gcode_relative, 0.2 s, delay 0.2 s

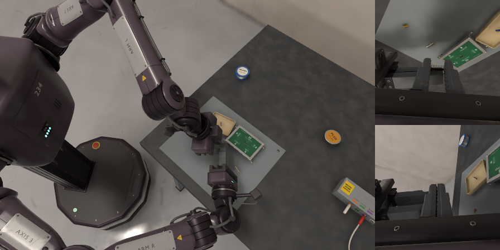R 638 12 137, -9 99 -7, 42 -3 -91, 0. L 617 13 136, 42 1 -91, -1 100 1, 20. Camera 594 -269 859, -10 43 -90, 99 15 -3

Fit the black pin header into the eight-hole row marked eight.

T1 G91 G1 X0.0 Y0.0 Z0.0 A0.0 B0.0 C0.0 S0.2
T2 G91 G1 X-0.9 Y0.1 Z1.6 A0.0 B0.0 C0.0 S34.9
